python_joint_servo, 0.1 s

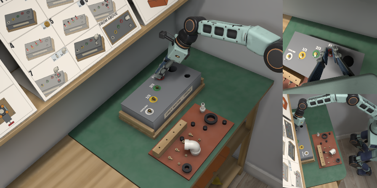R joints 0 50 16 56 12 54 -51, 754 199 924, 32 42 -85, 81 -59 1, 17. Torso joints 229. Base. Camera -160 704 1871, 64 -28 -71, -49 -87 -10
arm.servo_j([0.008, 0.865, 0.288, 0.970, 0.206, 0.935, -0.895])
arm.gripper.move(0.017)
torso.move(0.229)
base.move(0.000, 0.000, 0.000)

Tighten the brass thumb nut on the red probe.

arm.servo_j([0.043, 0.944, 0.347, 0.840, 0.210, 1.065, -1.047])
